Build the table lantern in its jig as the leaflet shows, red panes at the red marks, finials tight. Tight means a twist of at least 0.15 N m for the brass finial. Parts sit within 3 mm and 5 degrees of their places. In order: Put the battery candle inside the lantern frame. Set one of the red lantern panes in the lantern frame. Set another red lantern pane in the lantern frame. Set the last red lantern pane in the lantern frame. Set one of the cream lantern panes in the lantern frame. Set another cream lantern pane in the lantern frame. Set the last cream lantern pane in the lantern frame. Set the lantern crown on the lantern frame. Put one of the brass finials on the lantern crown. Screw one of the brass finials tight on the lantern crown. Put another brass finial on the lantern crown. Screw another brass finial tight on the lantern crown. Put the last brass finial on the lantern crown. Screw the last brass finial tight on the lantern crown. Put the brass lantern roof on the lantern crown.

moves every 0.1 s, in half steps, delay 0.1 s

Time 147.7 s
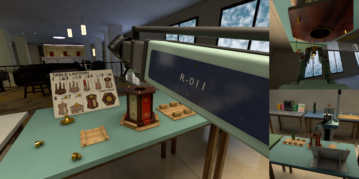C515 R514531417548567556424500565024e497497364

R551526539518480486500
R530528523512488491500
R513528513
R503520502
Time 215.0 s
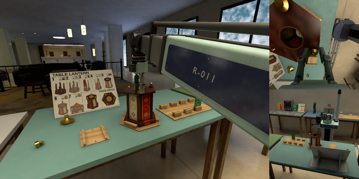C515 R506542398500600500559500419033e514491375

R500500500500354500500
R500500500500354500500
R500500500500352500500
R500500500500352500500
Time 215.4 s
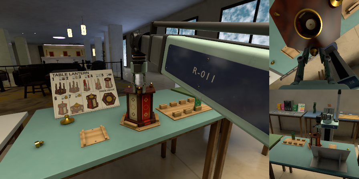C515 R506542398500600500599500489033e514491375

R500500500500352500500
R500500500500352500500
R500500500500352500500
R500500500501352498500
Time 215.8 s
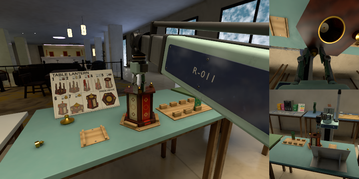C515 R506542398500600500574500567033e514491375

R500500500501354498500
R500500500500354500500
R500500500500352500500
R500500500500352500500
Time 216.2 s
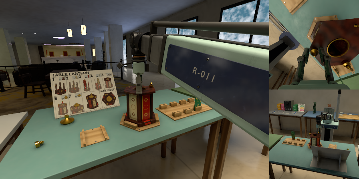C515 R506542398500600500500500600033e514491375

R500500500500352500500
R500500500500352500500
R500500500500352500500
R500500500500352500500
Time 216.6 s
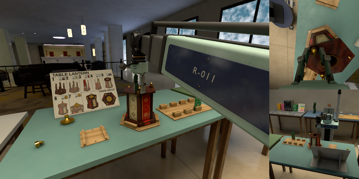C515 R506542398500600500426500567033e514491375

R500500500500360500500
R500500500500400500500
R500500500500452500485
R500500500500524500500
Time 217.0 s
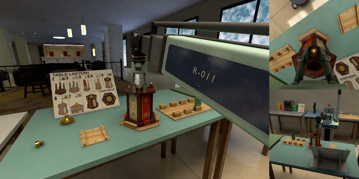C515 R506542398500600500400500496033e514491375

R500500500500584500500
R500500500500624500500
R500500500500642500500
R500500500500646500500
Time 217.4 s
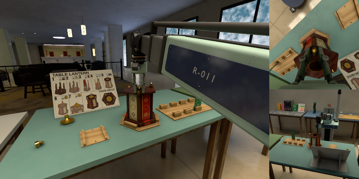C515 R506542398500600500403500526024e514491375

R500500500500648500492
R500500500500648500500
R500500500500648500500
R501500498500648500500
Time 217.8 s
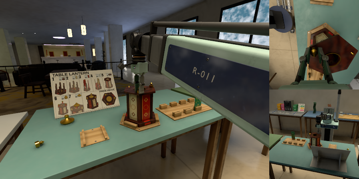C515 R506542398500600500454500589024e514491375

R501500498500648500500
R501500498500648500500
R501500498500646500500
R501500498500646500500
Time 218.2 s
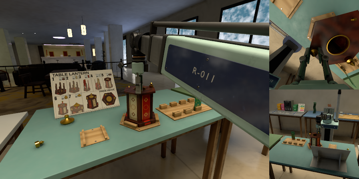C515 R506542398500600500536500593024e514491375

R501500498500648500500
R501500498500648500500
R501500498500648500500
R501500498500648500500
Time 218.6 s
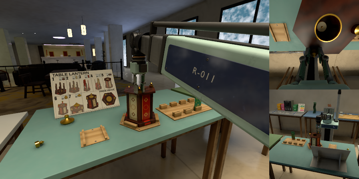C515 R506542399500600500593500536024e514491375

R500498497500648500500
R500498497499648502500
R500498497499648502500
R500498497499646502500
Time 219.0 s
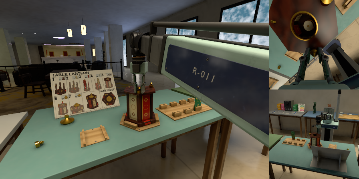C515 R506542399500600500589500455024e514491375

R500498497500646500500
R500498497500648500500
R498498499500648500500
R498498499500648500500
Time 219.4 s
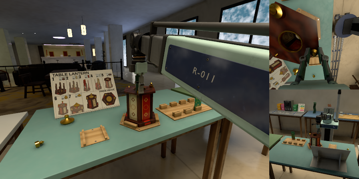C515 R506542398500600500527500404024e514491375

R498498499500648500500
R498498499500648500500
R498498499502640501500
R498498499502600501500
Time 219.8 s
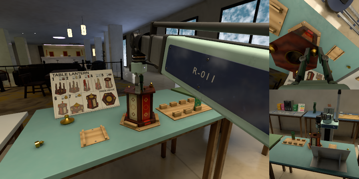C515 R506542398500600500446500416024e514491376

R500498500502556501500
R500498500500522500500
hold
hold
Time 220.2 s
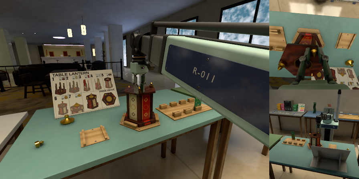C515 R506542398500600500416500446024e514491375

hold
R500498500500454500510
R500498500500406500509
R500498500500370500500
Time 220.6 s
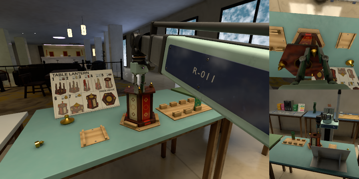C515 R506542398500600500418500443024e514491375

R500498500500358500500
R500500500500354500500
R500500500500354500500
R500500500500354500500
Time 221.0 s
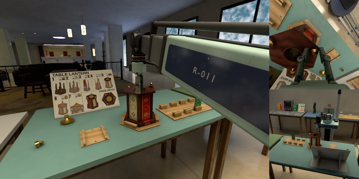C515 R506542398500600500480500402033e514491375

R500500500500352500500
R500500500500352500500
R500500500500352500500
R500500500500352500500
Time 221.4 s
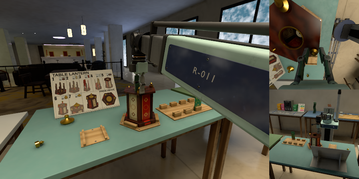C515 R506542398500600500559500419033e514491375

R500500500500352500500
R500500500500354500500
R500500500500354500500
R500500500501354498500
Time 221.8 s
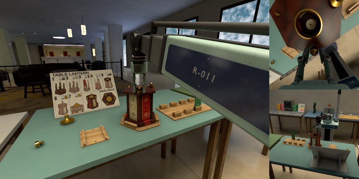C515 R506542398500600500599500490033e514491375

R500500500501352498500
R500500500500352500500
R500500500500352500500
R500500500500352500500
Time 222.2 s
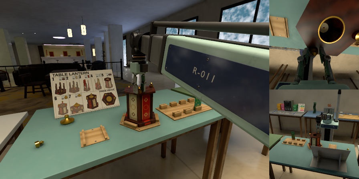C515 R506542398500600500581500559033e514491375

R500500500500352500500
R500500500500352500500
R500500500500352500500
R500500500500354500500
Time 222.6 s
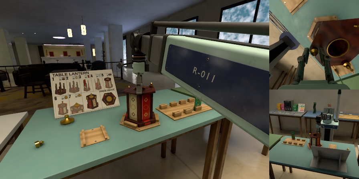C515 R506542398500600500500500600033e514491375

R500500500500354500500
R500500500500354500500
R500500500500352500500
R500500500500352500500
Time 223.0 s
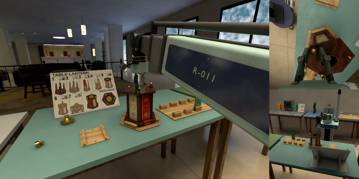C515 R506542398500600500426500567033e514491375

R500500500502360501500
R500500500502398501500
R500500500500450500480
R500500500500522500500
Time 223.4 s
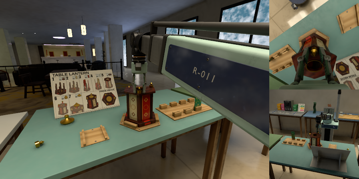C515 R506542398499600500400499497033e514491375

R500500500500580500500
R500500500500618500500
R500500500500634500500
R500500500500638500500
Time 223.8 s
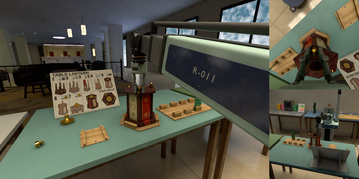C515 R506542398500600500403500524024e514491375

R500500500500640500500
R500500500500640500500
R500500500500640500500
R500500500500640500500
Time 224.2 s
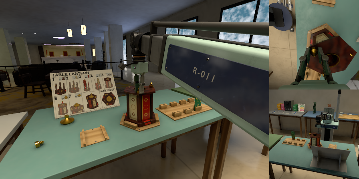C515 R506542398500600500449500586024e514491375

R501500498500640500500
R501500498500640500500
R501500498500640500500
R501500498500640500500
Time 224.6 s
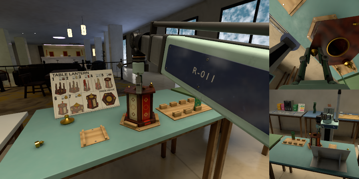C515 R506542398500600500525500597024e514491375

R501500498500640500500
R501500498500640500500
R501500498500640500500
R501500498500640500500
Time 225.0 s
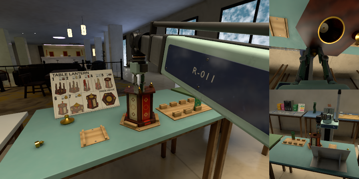C515 R506542398500600500587500550024e514491375

R501500498500640500500
R501500498500640500500
R500500497500632500500
R500500497500596500500
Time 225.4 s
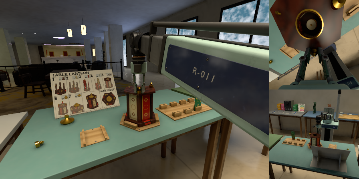C515 R506542398501600500596499473024e514491376

R500500500500556500500
hold
hold
R500498500500502500500
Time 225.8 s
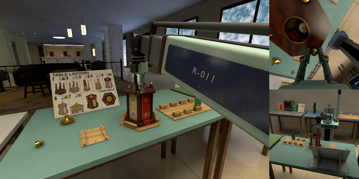C515 R506542398500600500577500437024e514491376

hold
R500498500500512500500
R500498500500534500500
R500500500500542500500
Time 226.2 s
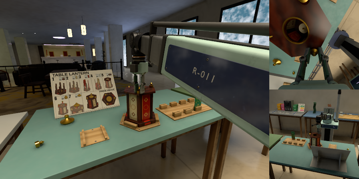C515 R506542398500600500575500434024e514491376

R500500500500532500500
hold
hold
hold
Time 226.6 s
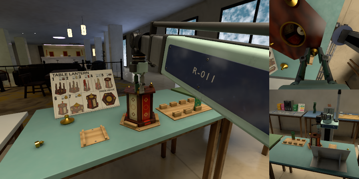C515 R506542398500600500563500422024e514491376

hold
R501500498500524500500
R500500500500542500500
R500500500500540500500
R502500501500526500500
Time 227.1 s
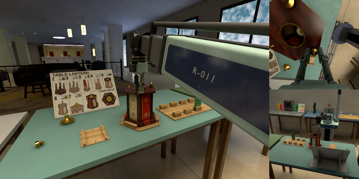C515 R506542398500600500556500417024e514491375

hold
hold
hold
hold
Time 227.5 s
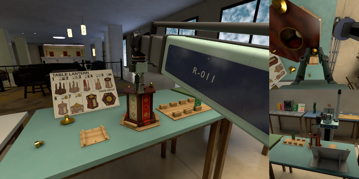C515 R506542398500600500546500411024e514491376

R501500498500502500512
hold
hold
hold
hold
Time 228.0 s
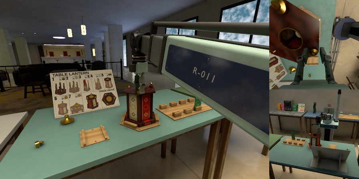C515 R506542398500600500546500411036e514491375

hold
R500490500
R500474500
R485454496499498502510
R462436491496496505500
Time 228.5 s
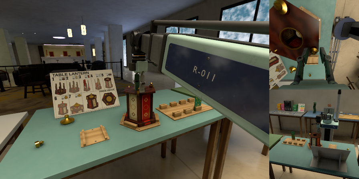C515 R506539398500600500546500411036e514489375

R429444481494492511500
R399474473491490516500
R380510466489488517500
R373536466488488519500
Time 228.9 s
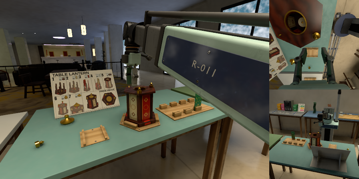C515 R494532395494600496549500413046e508482375

R373548466488488519500
R374556464487488520500
R374558464487488520500
R376562465487488520500
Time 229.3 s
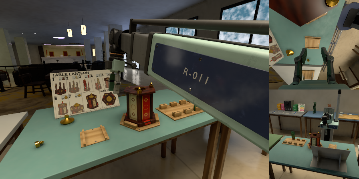C515 R473540389485598489556499417046e495488374

R376562465487488520500
R376562465487488520500
R376562465487488517500
R376562465487488517500
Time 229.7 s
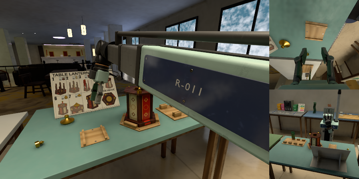C515 R453550383475595480561499421046e482498374

R376562465487488517500
R376562465485488519500
R377562466485488519500
R377562466487488517500
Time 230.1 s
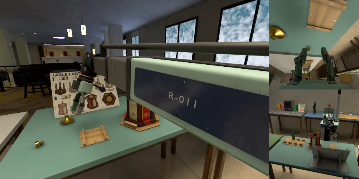C515 R435559378469591472566499425046e467509375

R381562464485488516500
R387560466486490515500
R403556469489492511500
R427550474491494508500
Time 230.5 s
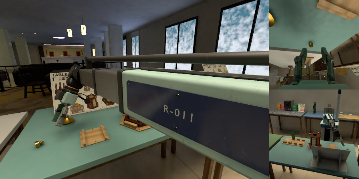C515 R413570372463584461572499430046e452520375

R450540477495496506500
R471534483
R483522487
hold
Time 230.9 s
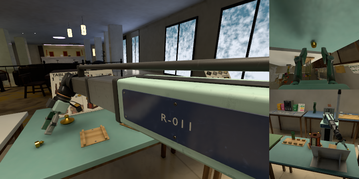C515 R404577368461582458573500432046e444528375

R498506499
hold
hold
R500500500
hold
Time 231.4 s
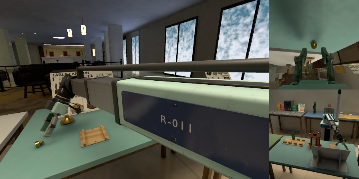C515 R404578368461582458573500432046e443530374

hold
R494512495
R489524489500502500500
R482536484
R480540480
R482538481499502502500
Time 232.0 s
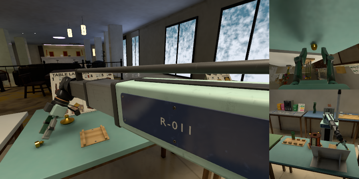C515 R402581366461582458573500431046e442532373

R485532483
R490522487
R493514492500500500469
R495508496
